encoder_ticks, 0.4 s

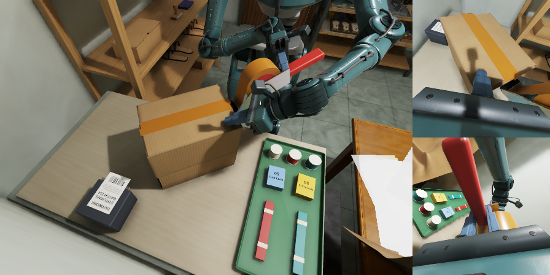R joints 27 6 -64 120 -32 -68 -21, 446 89 301, 92 37 -12, 23 -27 93, 22. L joints 80 13 -83 45 126 -60 -68, 631 -21 246, 7 -78 -62, -100 -9 -1, 0. Torso joints 470. Base. Camera 1000 55 682, -54 -22 -81, -36 93 -1
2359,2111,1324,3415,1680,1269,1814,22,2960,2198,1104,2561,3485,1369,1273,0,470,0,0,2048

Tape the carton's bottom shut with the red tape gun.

2344,2129,1316,3390,1648,1302,1836,0,2955,2186,1094,2542,3477,1364,1271,0,470,0,0,2048
